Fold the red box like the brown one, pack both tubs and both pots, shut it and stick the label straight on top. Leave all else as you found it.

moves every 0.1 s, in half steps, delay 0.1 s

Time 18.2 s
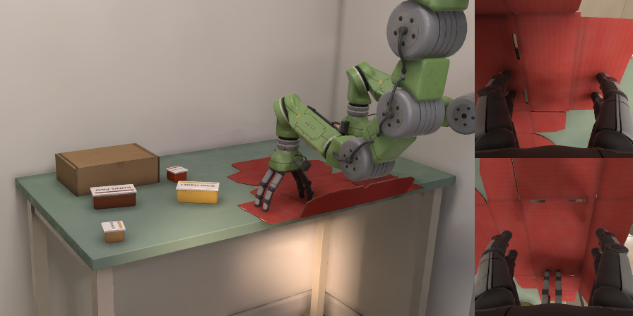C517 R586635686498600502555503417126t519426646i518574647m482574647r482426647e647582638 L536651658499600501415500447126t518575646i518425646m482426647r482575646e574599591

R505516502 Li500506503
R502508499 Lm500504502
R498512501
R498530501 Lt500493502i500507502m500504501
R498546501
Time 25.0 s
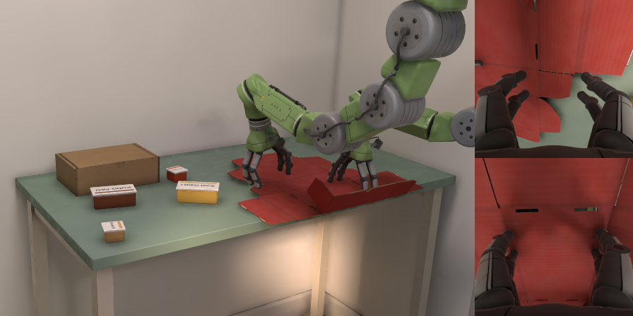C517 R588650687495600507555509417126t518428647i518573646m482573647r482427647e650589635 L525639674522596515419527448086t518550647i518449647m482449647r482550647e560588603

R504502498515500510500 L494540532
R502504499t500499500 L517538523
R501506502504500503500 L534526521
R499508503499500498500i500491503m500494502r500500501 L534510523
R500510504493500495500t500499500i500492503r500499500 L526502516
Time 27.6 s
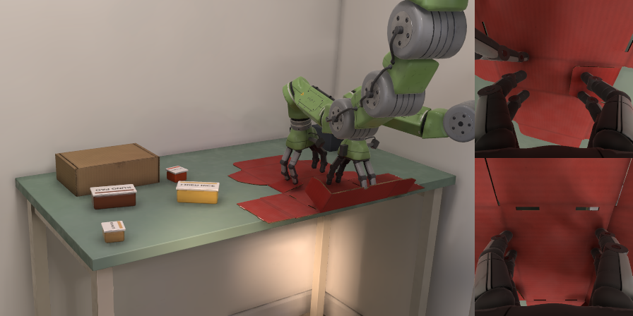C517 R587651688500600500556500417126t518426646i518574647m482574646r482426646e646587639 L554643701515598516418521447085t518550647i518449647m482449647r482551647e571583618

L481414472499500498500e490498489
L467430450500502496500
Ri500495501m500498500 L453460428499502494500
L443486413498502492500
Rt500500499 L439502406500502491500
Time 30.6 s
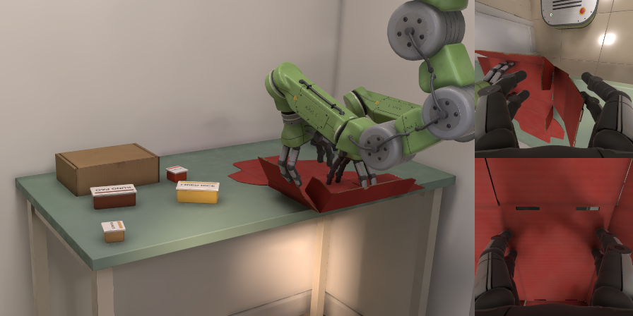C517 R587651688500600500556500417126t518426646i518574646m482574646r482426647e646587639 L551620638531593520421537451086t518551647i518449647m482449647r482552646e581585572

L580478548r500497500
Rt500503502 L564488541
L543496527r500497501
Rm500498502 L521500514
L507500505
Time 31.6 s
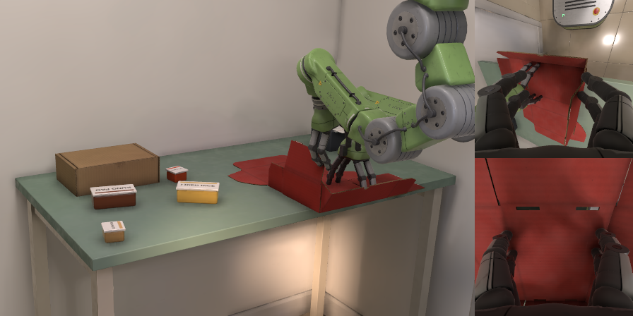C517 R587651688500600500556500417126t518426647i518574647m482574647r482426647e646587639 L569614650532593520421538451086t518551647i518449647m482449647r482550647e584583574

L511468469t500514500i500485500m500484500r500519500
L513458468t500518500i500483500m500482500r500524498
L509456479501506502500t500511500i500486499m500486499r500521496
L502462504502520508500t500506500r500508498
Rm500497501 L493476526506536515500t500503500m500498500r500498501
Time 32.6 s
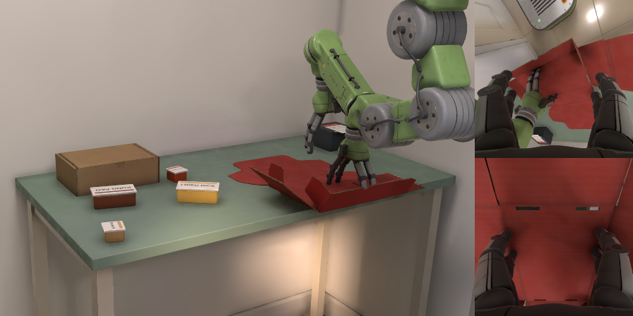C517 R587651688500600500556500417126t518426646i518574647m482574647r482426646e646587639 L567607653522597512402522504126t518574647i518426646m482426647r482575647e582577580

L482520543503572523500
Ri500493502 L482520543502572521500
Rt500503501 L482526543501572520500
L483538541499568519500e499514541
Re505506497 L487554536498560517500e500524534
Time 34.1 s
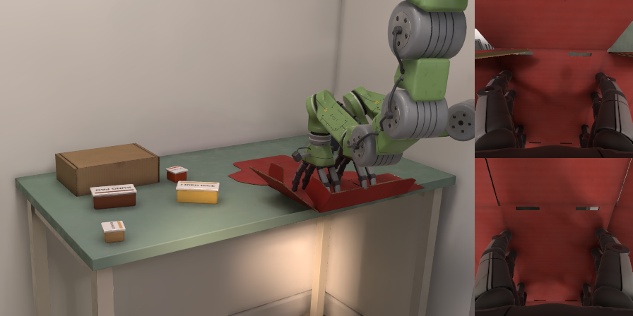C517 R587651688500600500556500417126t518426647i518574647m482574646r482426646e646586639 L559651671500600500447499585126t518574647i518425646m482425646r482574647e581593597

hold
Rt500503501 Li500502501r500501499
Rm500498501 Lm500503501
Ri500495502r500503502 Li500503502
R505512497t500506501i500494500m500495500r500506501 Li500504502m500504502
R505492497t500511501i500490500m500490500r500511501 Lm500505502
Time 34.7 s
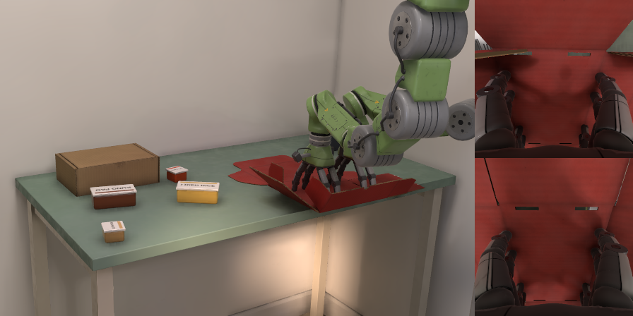C517 R587651688500600500556500417126t518425646i518573647m482573647r482425646e646586639 L559651671499600501447499585126t518574647i518424646m482424645r482573646e581593597

R504460500500502500500t500513500i500490499m500489499r500513500 Lt500501499
R504420503500504500500t500510500i500490500m500489500r500511500 Li500505502m500506502r500502500
R511396503500516500500t500507499i500490499m500489499r500510499 Lm500506503
R527392508500536500500t500505500i500489500m500490500r500511500 Li500506503m500507503
R546408510500556500500t500505500i500496500m500495500r500504500 Lt500501500i500507503
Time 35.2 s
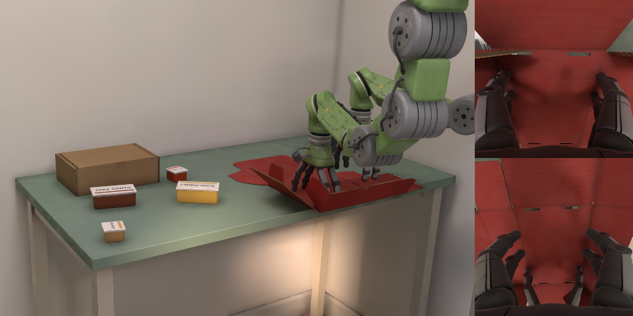C517 R590635688500600500549500413100t518441647i518557647m482556647r482442647e647582638 L559651671499600501448499585126t518574646i518424646m482424646r482575646e581593597

R563438508503570496500t500506500i500496500m500496500r500505500 Lm500507503
R573468502503576494500t500500501i500493500m500492500r500507500 Lm500508503
R579490495507578492500t500515501i500470498m500470498r500530498 Li500508503
R581504491510578493500t500501500i500499500m500501500r500501500 Lt500500501m500508503
R583510490511578494500t500502499i500507500m500508500 Lr500499500
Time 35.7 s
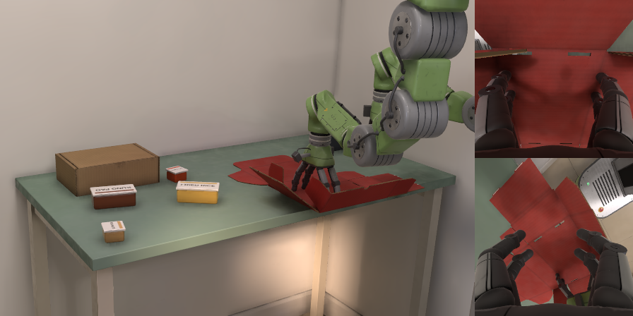C517 R607623688503600504489504401070t518452648i518538647m482537646r482461647e656580634 L559651671500600500448500585126t518575646i518424646m482424646r482575646e580593597

R585510489512578493500 Li500508503m500509503
R585510489513578495500
R584512488514576497500 Lt500499500i500509503
R584512483514570497500
R580516472515556494500 Lm500509504
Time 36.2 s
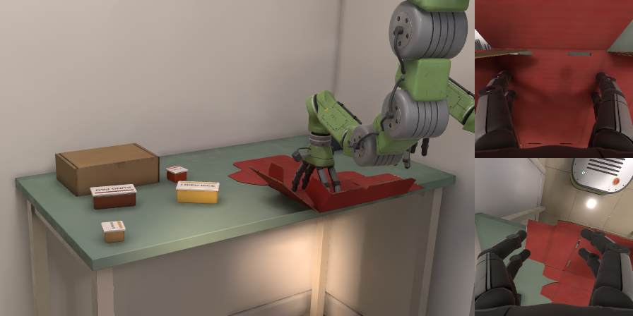C517 R629625685510599511430515430085t518450647i518551647m482551647r482450647e668586623 L559651671499600500448500585126t518575646i518425646m482425646r482575646e580593597

R575524454512534493500 Lm500510504r500498501
R563540449511514494500 Lt500498501i500509503
R541566462510504497500 L502524495499498498500
R515578490510500502500 Li500509503
R491568521515498508500 Lt500497501i500509503m500510503r500497501
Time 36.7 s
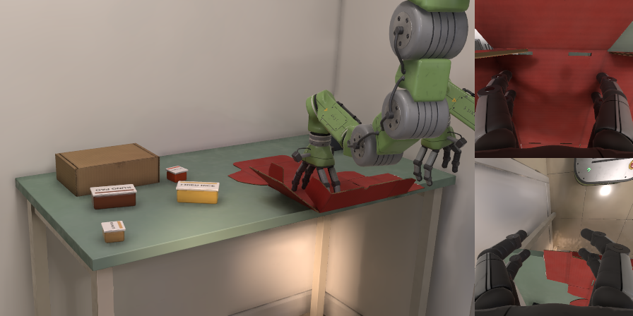C517 R645636675516597519417523449085t518450647i518551647m482551647r482450647e681593607 L559651671500600500448500585126t518576646i518426646m482425647r482575646e580593598

R475546547518496513500
R467524562513496516500
R462510570505498518500 Lr500496502
R455506569491498518500 Lt500496502m500511504
R447506562478498518500
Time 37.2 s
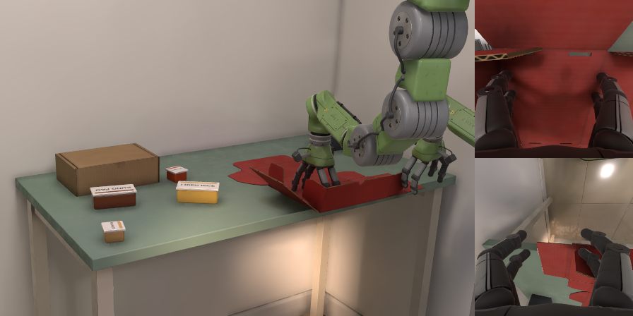C517 R638644688503596528416518449085t518450647i518551647m482551647r482450647e679600608 L559651671500600500448500585126t519575646i518426646m482425646r482575646e580593597

R435506552470498516500 Lt500495502i500510504
R426506539467498511500 Lr500495502
R420506524468500508500
R421504508473500505500
R423504491480500504500 Lt500495501m500512504
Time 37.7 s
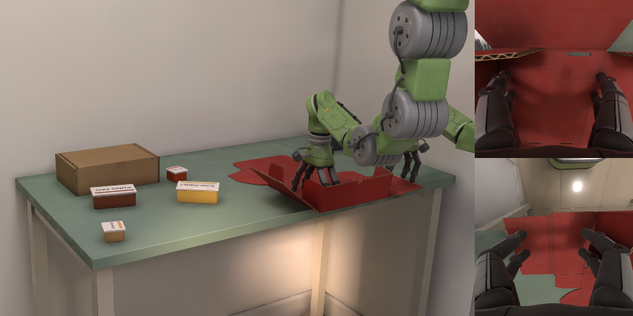C517 R620646698492600502416495446085t518449647i518551647m482551647r482450647e665598630 L559651671499600500447500585126t519575647i518425646m482425646r482575646e580593597

R430504474488500504500
R445504452495500503500 Li500511504
R464502440 Li500512504r500495502
R480500445 Lm500513505
R491500462i500502499 Lt500495502
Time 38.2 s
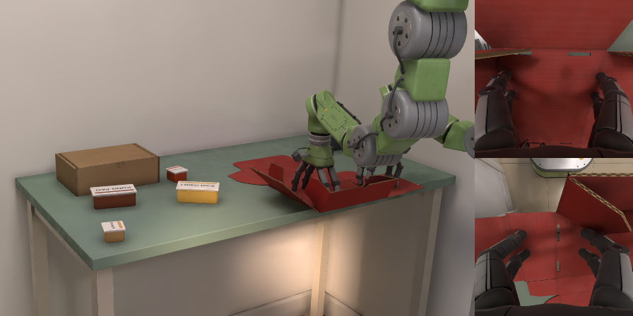C517 R606647687491599495416489447084t518450647i518550647m482551647r482450647e660598633 L559651671500600500448500585126t519574646i518425646m482425646r482574646e580593597

R497502481
R500502496 Li500512504m500513504
hold
Lt500495503
Ri500501500 Li500513504
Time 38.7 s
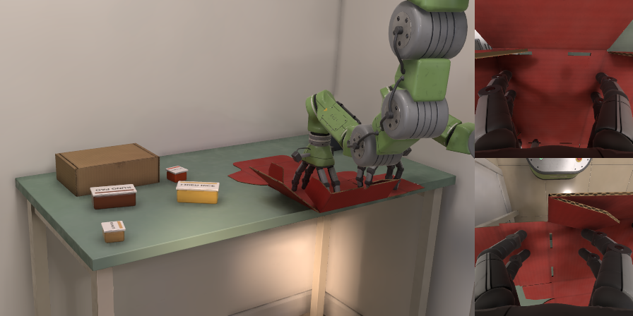C517 R606647684490599495416489447086t518450647i518551646m482551647r482450647e661598630 L559651671500600500447500585126t519574646i518425646m482425646r482575646e580593597

Lm500514504
R497504504
Lr500494502
Ri500501501
Lt499494501
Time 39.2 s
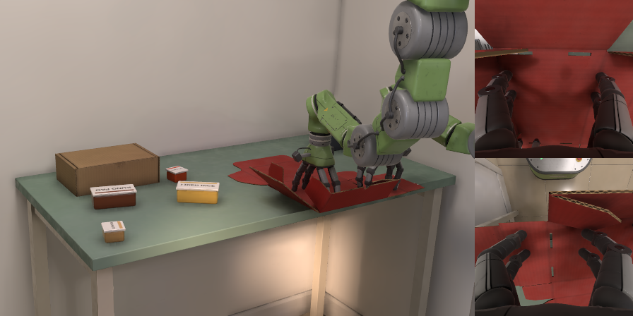C517 R606647684490599494416489447086t518450647i518552646m482551647r482450647e661598630 L559651671500600500447500585126t519574647i518426647m482426646r482574646e580593597

Ri500500501
hold
R496496514 Lm500513505
R494490532i500499500
R491480561
R488472585498500501500i500499499 Lt500495502
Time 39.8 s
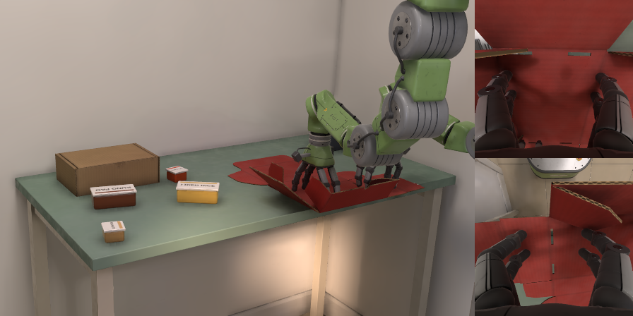C517 R605646687490599495416489447086t518450647i518552647m482551647r482450647e660598633 L559651671500600500447500585126t518574646i518426646m482426647r482574646e580593597

R486468602497500506500 L502524495500498500500
R484470608495500512500 L503520494504498503500
R482476607495500516500 L503516492509500504500t500495502
R478482604493500517500 L504510491514500509500
R473498591493500517500 L505506488518498513500
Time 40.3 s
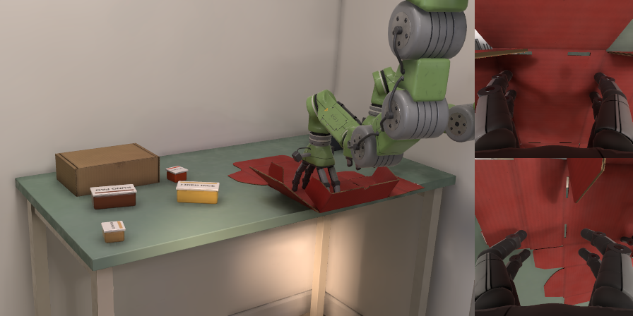C517 R601639711484598490417481447085t518450647i518550646m482551647r482450647e651590653 L559650671499600502448498585126t518572647i518426646m482426647r482572647e581594596

R468514573494502514500 L503504489521498514500t500499501m500513504r500498501
R469532544497502511500 L503504492519498510500r500499501
R473542512 L501506493515498508500t500501500m500512503r500500501
R471538488 Li500509503r500501500
R465522476 L499512498504498503500t500501499m500510502
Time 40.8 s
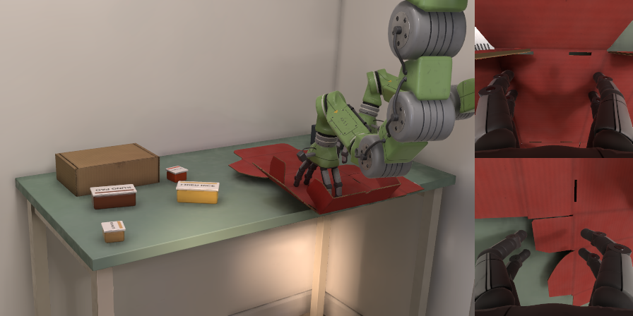C517 R594643727474595485420470449085t518450647i518550646m482551647r482450647e646582668 L560649670492599513448485584126t518571648i518428647m482428648r482571648e584597588

R466506479 L498514501497498499500t500501499i500508503r500501499
R478502484t500501500 L496518502490498494500t500501499i500507503m500508502r500501499
R482490487t500504500 L496522502486500491500t500501499r500501499
R480476483502500499500 L496524502486500491500t500501499i500506502m500506502
R470462477503500496500t500505500 L497526499489498492500i500506502m500506503r500501500
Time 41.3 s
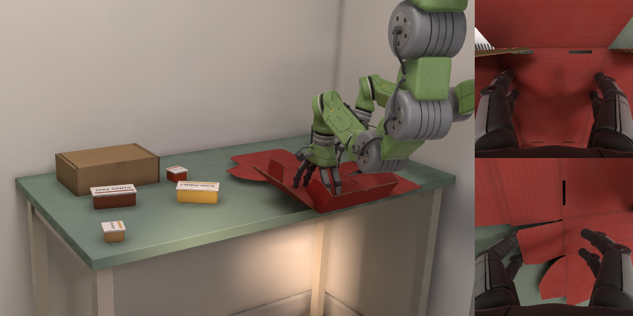C517 R588645723473595486420470448089t518446646i518550646m482551647r482450647e644583666 L560650671496600505448493585126t518573647i518428648m482429647r482573647e582595593

R459452470504500495500 L500528496495498496500t501501500i500506502m500506503r500501500
R449456463504502495500t500504501 L501526493i500506502m500506503r500501500
R441472461t500503501 Lm500505502
R438490463503500496500 Li500505502m500504502
R435506462504500498500 Lt500501500
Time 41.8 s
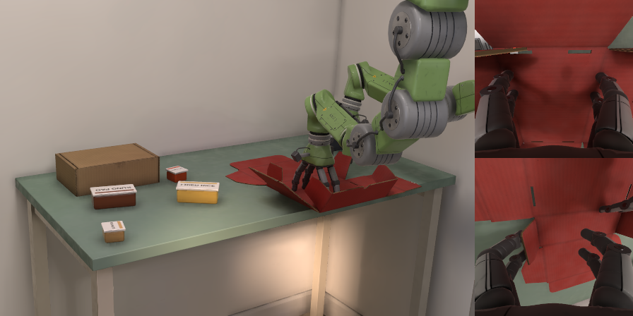C517 R577635716476597489419474448085t518450647i518550646m482551647r482449647e638582662 L559651671501600500447500585126t519574646i518428647m482429648r482574647e580593598

R440526464504500498500 Lm500503501r500501499
R447540467504500498500 L503526492498498501500i500505501m500503501
R459544474504500498500t500501500 Lt500501500
R472540481504500498500 Li500504501m500502501
R485528492
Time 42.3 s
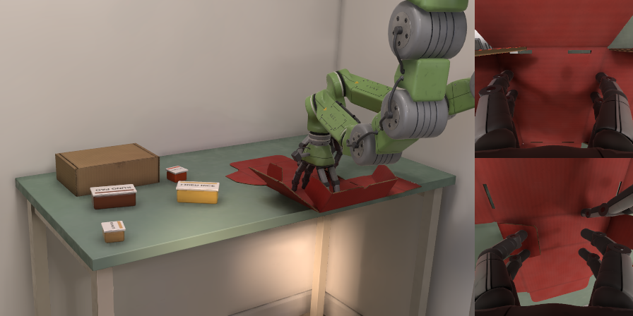C517 R563642707479597492418478447084t518450647i518551646m482551647r482449647e631582658 L559651671500600500447500585126t519574646i518427647m482428647r482574646e580593598

Lm500502501r500502500
R498502501t500500499 L502526490i500503501
Rt500499499 Lm500502500r500501500
Lm500501500
hold
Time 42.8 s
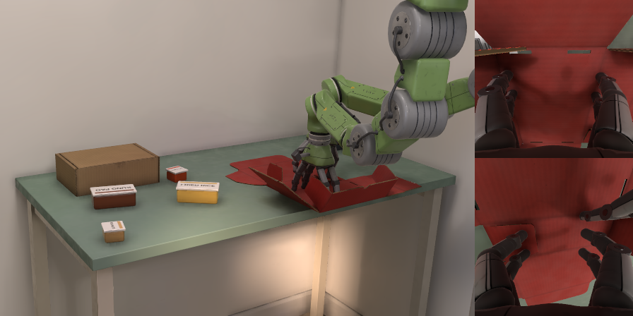C517 R561645706479598493418479447084t518451646i518550646m482551647r482449647e630582657 L559651672500600500447500585126t518574647i518427647m482427647r482575646e580593598

R500496500t501499500 Li500503502
R500476500 Li500502502m500501501r500499501
R503452501t500499501
R513424502t500499501 Li500503501m500501501
R530412505e514482501 Li500503501m500501501e501510493
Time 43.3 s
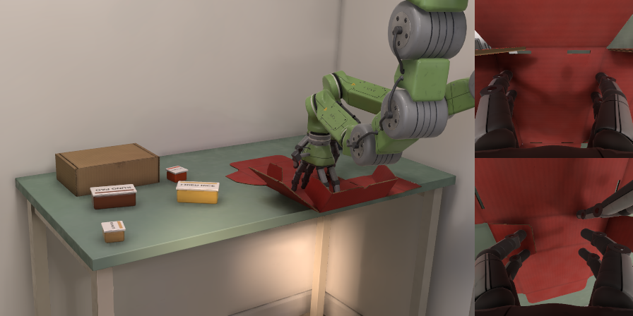C517 R561640706479598494418479447086t519449646i518550646m482551647r482449647e630581657 L559651672500600500447500585126t518574647i518426647m482427647r482575647e580593598

R555426510496500502500 Lr500499500
R578454511494498501500 Li500503501
R600486513492498502500
R610500517492498502500 Lm500501500
R615510516490496503500 Lt500499500m500500499r500498501
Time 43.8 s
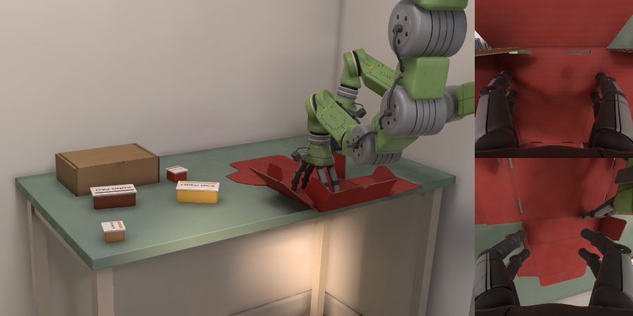C517 R577625708477597491419476447086t519448647i518551646m482551647r482449647e639582657 L559651672500600500447500585126t518574647i518426647m482427647r482575646e580593598

R614510515491496505500
R614512510491496505500
R611516500492498502500 Lm500500501
R607522484495498503500 Li500503501m500500501r500497501
R604530470495498503500
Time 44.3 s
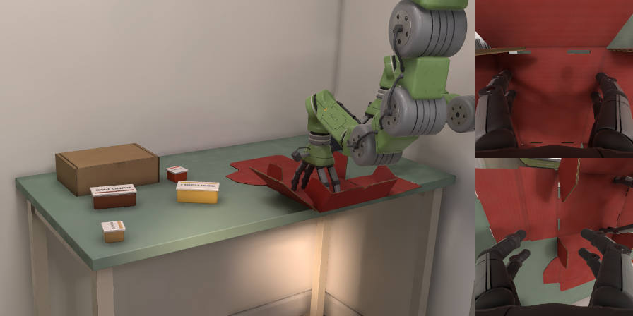C517 R606628711473595484421469447086t519448647i518551646m482551647r482449647e655586654 L559651672500600500447500585126t518574646i518426647m482426646r482575646e580593598

R601536460495500503500
R600538459495500503500
R598540458496500505500
R588542461
R561558470498498501500 Lt500499501r500497501
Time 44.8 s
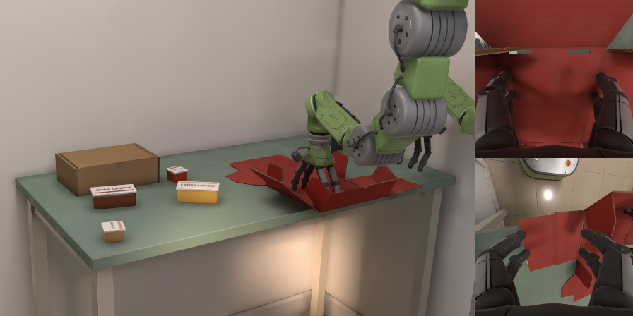C517 R632636702469593480423463448086t519448647i518551646m482551647r482449647e668592641 L559651672500600500447500585126t518574646i518426646m482426647r482575646e580593598

R531570481497498499500
R501564484 Lt500498501
R479544482
R463516477
R459486474 Lr500497501
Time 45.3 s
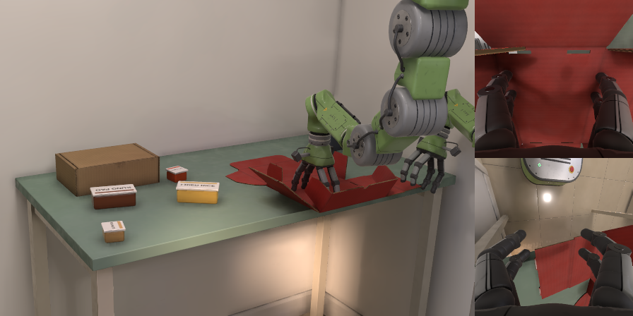C517 R639650696468592479424462448086t519448647i518551646m482551647r482449647e670597634 L559651672500600500447500585126t518574647i518426646m482426647r482574646e580593598

R468450478
R476422484
R473408483
R466406477r500503500 Lt500498501m500501500
R456412471r500504500 Lr500497502
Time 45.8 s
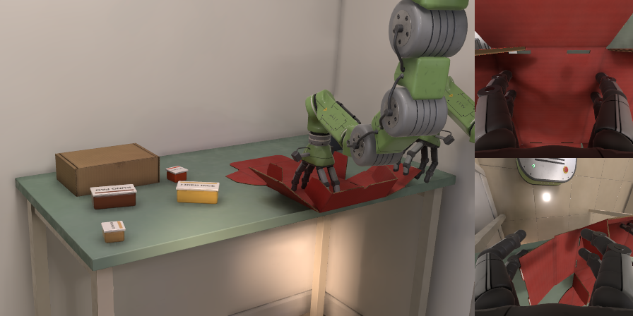C517 R631637691469593479423463448086t519448647i518551646m482551647r482446646e669594631 L559651672500600500447500585126t518574647i518426646m482426647r482574646e580593598

R446420465
R433432458
R425446451r500504501
R420462447 Li500503502r500496501
R420474447
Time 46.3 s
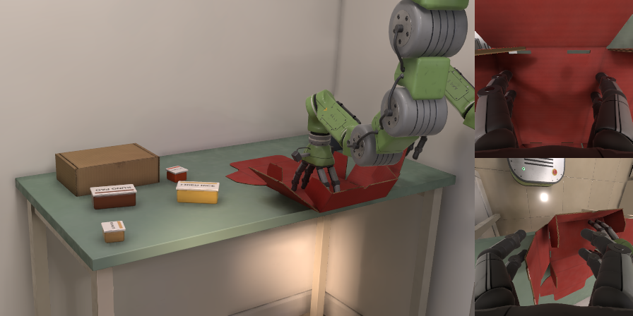C517 R617618682469593479423463448086t519448647i518551646m482551647r482448646e667587630 L559651672500600500447500585126t518574647i518426646m482426646r482575647e580593598

R432486457 Lm500501501
R450494470
R474500484 L503526489499500498500
R492500493
R499500498 Li500504502
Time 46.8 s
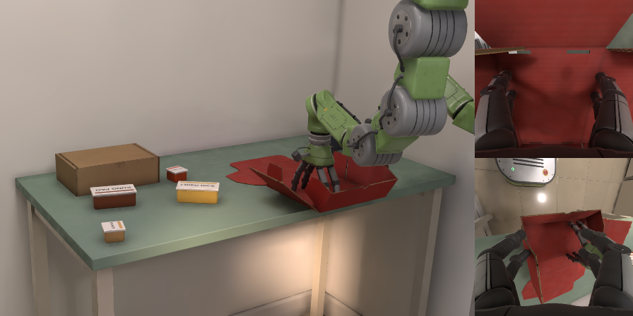C517 R602615672469593479423463448086t519448647i518551646m482551647r482450647e663589630 L559651672500600500447500585126t519574647i518425647m482426647r482574646e580593598

Re512466485 Li500505502
Rr500502500 Li500505501
Lm500502501
R501498497t499503500i500496501m500497500r500500499
R511484487t499509500i500490501m500491500r500499500
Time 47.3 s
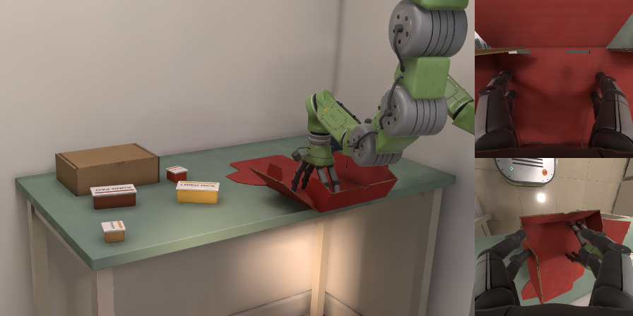C517 R602614672469593479423462448086t519448647i518551646m482551647r482450647e663589630 L559651672500600500447500585126t519574647i518426646m482426647r482574646e580593598

R523470479t500512500i500487500m500488500
R525458475i500488500m500488500
R517454484502500499500t500506500i500488500m500488500 L503524489
R498460517503500494500t500504500i500489500m500488500r500499500
R478472552507500487500t500508500i500495500m500495500r500499500 L502516490497498499500t499499501r500496502
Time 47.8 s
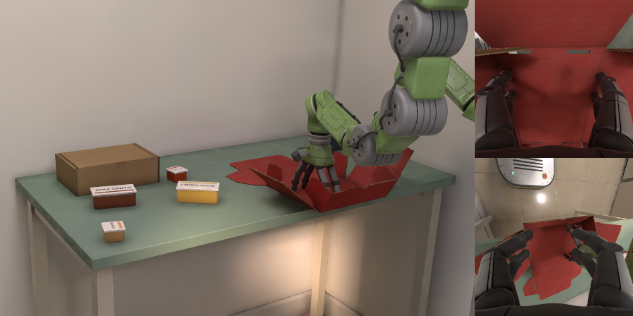C517 R607607668469593480423463448060t519461647i518536647m482537647r482449647e667581625 L559651672500600500447500585126t519574647i518426646m482426647r482574646e580593598

R466492586510500481500t500510500i500495500m500495500 L504498491497492499500
R463510601516500478500t500505499i500492498m500493499r500508500 L506480495500480500500t499498501m500501500
R465520606517500477500t500515495i500475492m500475492r500529497e438476571 L510476502500456500500i500501501e504496498
R465522604518500479500t500502500i500499500m500499500r500504500 L514480504500438500500t501500500i500498500m500499500r500501500e503488505
R461534597516502483500t500500501i500506502r500502500e441480565 L516490505500426500500t501501499i500497499m500498499r500503499e501492506
